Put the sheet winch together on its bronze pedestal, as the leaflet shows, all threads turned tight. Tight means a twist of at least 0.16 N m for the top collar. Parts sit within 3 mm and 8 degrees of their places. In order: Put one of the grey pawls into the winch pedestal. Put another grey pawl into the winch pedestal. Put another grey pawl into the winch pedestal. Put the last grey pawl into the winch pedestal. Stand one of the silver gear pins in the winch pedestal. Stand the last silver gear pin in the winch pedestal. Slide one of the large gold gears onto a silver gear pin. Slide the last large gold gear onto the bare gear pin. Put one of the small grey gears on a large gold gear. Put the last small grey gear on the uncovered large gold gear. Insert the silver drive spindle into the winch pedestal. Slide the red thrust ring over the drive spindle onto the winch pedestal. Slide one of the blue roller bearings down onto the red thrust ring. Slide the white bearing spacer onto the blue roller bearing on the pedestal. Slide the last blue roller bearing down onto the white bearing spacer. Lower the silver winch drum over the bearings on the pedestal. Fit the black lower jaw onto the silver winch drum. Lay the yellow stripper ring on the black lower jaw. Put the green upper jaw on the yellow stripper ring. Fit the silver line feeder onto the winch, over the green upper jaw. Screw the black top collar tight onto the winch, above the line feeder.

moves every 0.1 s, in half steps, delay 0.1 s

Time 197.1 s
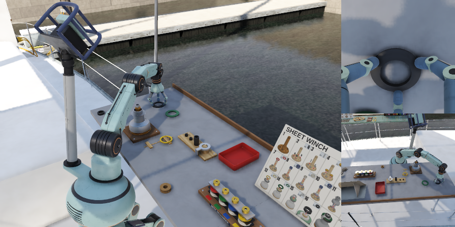C530 R467736704500600500588500548071t500456646i535519645m460523646e440662622

Rt500533489i459478478m545474479
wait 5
R500512500
R500506500
R500502500
R498494499
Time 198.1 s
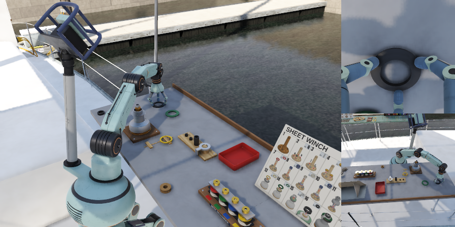C530 R467736704500600500587500548071t500456646i535518645m460524646e440662622

R497474496
R498452490
R493426472
R486410454
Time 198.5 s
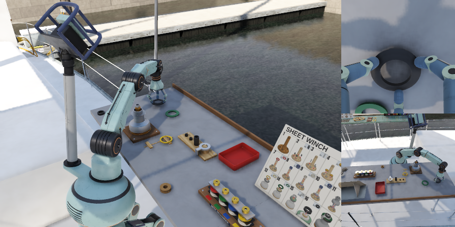C530 R467729702500600500587500549070t500456646i536518646m461524646e440659621

R482400439
R481400432
R480402429
R478406424
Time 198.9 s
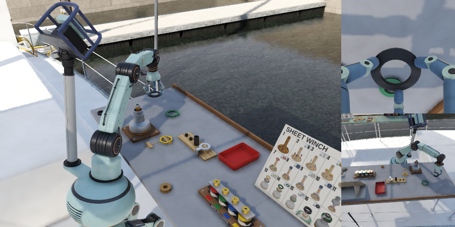C530 R463707689500600501587500549070t500456646i536518646m461524646e437641608

R477412417
R475420407
R472434399
R472450394
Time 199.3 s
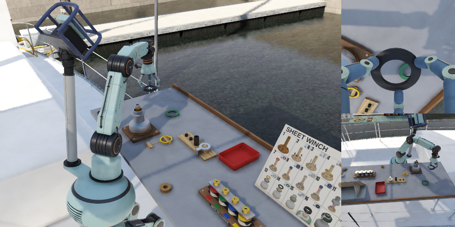C530 R458689670500600501587500549070t500456646i536518646m461524646e432625589

R470472389
R468492384
R467504381
R468510384
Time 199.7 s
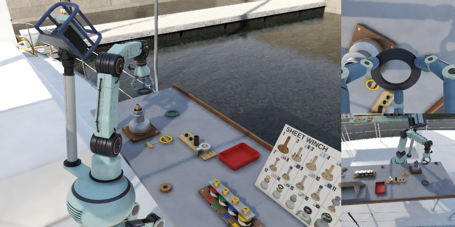C530 R451684646500600501587500549070t500456646i536518646m461524646e425614565

R472514394
R475518411
R482518434
R489514457
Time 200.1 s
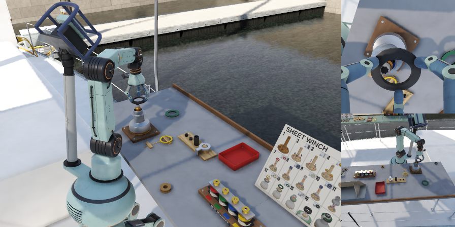C530 R445686626500600501587500549070t500456646i536518646m461524646e418611543

R494510480500500500500
hold
R500500500
hold
hold
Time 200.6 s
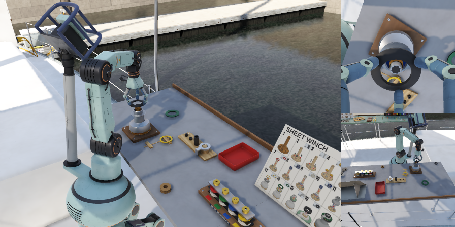C530 R443688620500600501587500549070t500456646i536518646m461524646e416611538

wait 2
R499518502498500499500
R497536501
R498540499499500497500
R501536498
